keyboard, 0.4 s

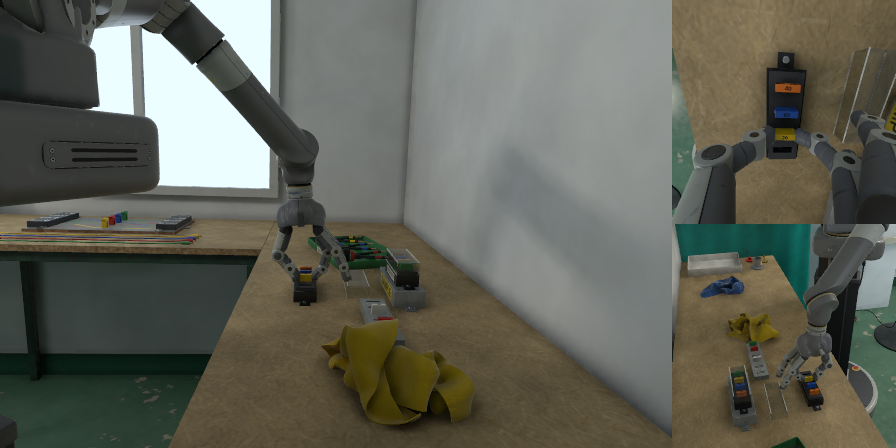R -63 284 973, 8 100 1, 99 -8 6, 21, tips 0 -22 174, 30 95 176, 0 22 177, -30 95 176. Base. Camera 338, 1 17 99, 100 -3 0

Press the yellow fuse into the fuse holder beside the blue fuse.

> r9 thumb 0 -34 16 middle 0 52 32
